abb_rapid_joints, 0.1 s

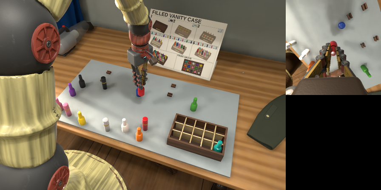R joints -8 23 33 89 1 34 -59, 600 87 167, 1 1 -100, 92 -39 1, 14. Torso joints 315. Base. Camera -22 -247 820, 61 32 -72, 45 -89 -1
MoveAbsJ [-8.4,22.9,33.5,88.6,0.7,34.2,-59.3], vmax, fine, tool0;
g_MoveTo 14.2;
Set_torso [315.5];
Set_base [0.0,0.0,0.0];

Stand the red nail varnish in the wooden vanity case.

MoveAbsJ [-3.7,20.0,33.9,91.3,0.1,34.5,-69.1], vmax, fine, tool0;
g_MoveTo 0.0;
Set_base [0.1,0.0,0.0];
